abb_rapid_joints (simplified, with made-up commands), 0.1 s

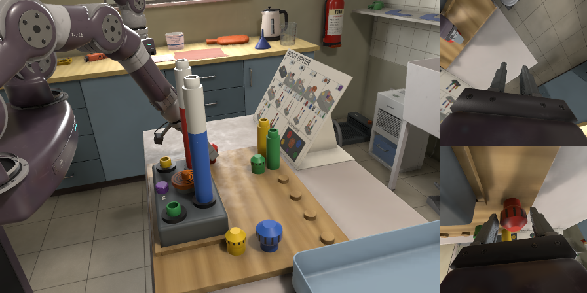R joints -50 55 31 59 -61 20 93, 470 205 59, 48 12 -87, -24 97 0, 67. L joints 39 6 27 107 0 40 1, 319 399 252, 0 0 -100, -64 77 0, 30. Torso joints 807. Base. Camera 333 -693 538, 17 87 -46, 97 -23 -7
T_ROB_R: MoveAbsJ [-50.5,55.0,31.5,58.8,-61.5,19.7,92.9], v10, fine, tool0;
T_ROB_R: g_MoveTo 67.4;
T_ROB_L: MoveAbsJ [38.8,5.6,27.3,107.2,-0.5,39.7,1.0], v10, fine, tool0;
T_ROB_L: g_MoveTo 30.3;
Set_torso [806.8];
Set_base [0.0,0.0,0.0];

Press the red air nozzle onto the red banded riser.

T_ROB_R: MoveAbsJ [-50.5,55.0,31.5,58.9,-61.4,19.7,92.9], v10, fine, tool0;
T_ROB_R: g_MoveTo 42.4;
